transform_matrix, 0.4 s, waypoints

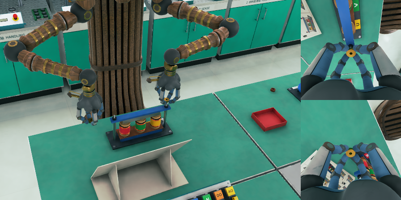R 592 -297 166, 1 0 -100, -21 98 0, 25, tips 0 -23 178, 22 0 178, 0 22 178, -23 -1 178. L 595 122 226, 0 0 -100, -76 -65 0, 25, tips 0 23 178, 23 0 178, 0 -22 177, -22 1 178. Base. Camera 1941 -467 1478, -71 26 -65, 30 95 6
right matrix: -0.978 -0.208 0.006 0.592 -0.208 0.978 -0.001 -0.297 -0.005 -0.002 -1.000 0.166; gripper: 0.025; thumb: 0.000 -0.023 0.178; index: 0.022 0.000 0.178; middle: 0.000 0.022 0.178; ring: -0.023 -0.001 0.178
left matrix: 0.648 -0.761 -0.001 0.595 -0.761 -0.648 -0.004 0.122 0.003 0.003 -1.000 0.226; gripper: 0.025; thumb: 0.000 0.023 0.178; index: 0.023 0.000 0.178; middle: 0.000 -0.022 0.177; ring: -0.022 0.001 0.178
base: 0.000 0.000 0.000

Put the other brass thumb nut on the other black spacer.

right matrix: -0.921 -0.389 0.001 0.611 -0.389 0.921 0.002 -0.223 -0.002 0.002 -1.000 0.226; gripper: 0.010; thumb: 0.000 -0.014 0.173; index: 0.007 0.000 0.170; middle: 0.000 0.007 0.170; ring: -0.007 0.000 0.170
left matrix: 0.648 -0.761 0.000 0.594 -0.761 -0.648 -0.006 0.122 0.005 0.004 -1.000 0.226; gripper: 0.010; thumb: 0.000 0.013 0.173; index: 0.008 0.000 0.171; middle: -0.001 -0.008 0.170; ring: -0.007 0.002 0.170
